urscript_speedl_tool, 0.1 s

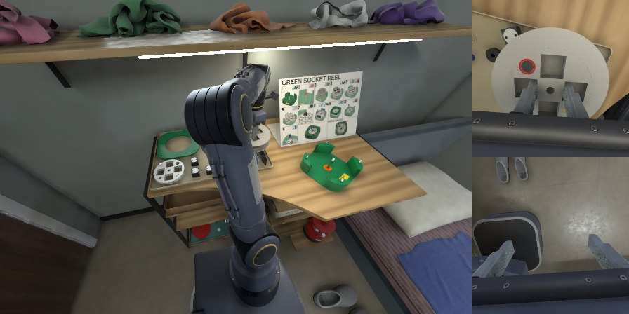R 420 467 -350, 0 100 0, 20 0 -98, 110. L 65 412 522, 0 100 0, 37 1 -93, 37. Base. Head 78 47. Camera 1309, 0 73 68, 100 0 0

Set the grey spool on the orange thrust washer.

speedl(in_tool([0.000, 0.000, 0.000, 0.00, 0.00, 0.00]), a=5) # right
rq_move(0) # right
speedl(in_tool([0.154, 0.184, -0.019, 0.02, 0.04, -0.18]), a=5) # left
rq_move(255) # left
set_base([0.000, 0.000, 0.00])
set_head([0.00, 0.00])
